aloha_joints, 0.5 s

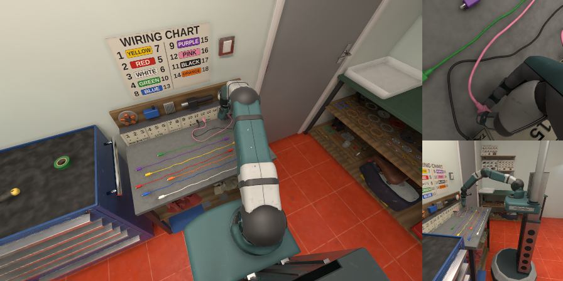R joints 14 66 63 39 -119, 710 -205 51, 32 -62 -71, -6 74 -67, 1, tips 16 35 124, 17 57 126, 6 45 63. Torso joints 705. Base. Camera 10 149 828, 57 -19 -80, -32 -95 0
[0.251, 1.154, 1.091, 0.673, -2.076, 0.01, 0.016, 0.035, 0.124, 0.017, 0.057, 0.126, 0.006, 0.045, 0.063, 0.705, 0.000, 0.000, 0.000]

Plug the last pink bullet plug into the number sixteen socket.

[0.241, 1.203, 0.991, 0.710, -2.074, 0.00, 0.017, 0.042, 0.122, 0.017, 0.049, 0.123, 0.006, 0.045, 0.062, 0.705, 0.000, 0.000, 0.001]
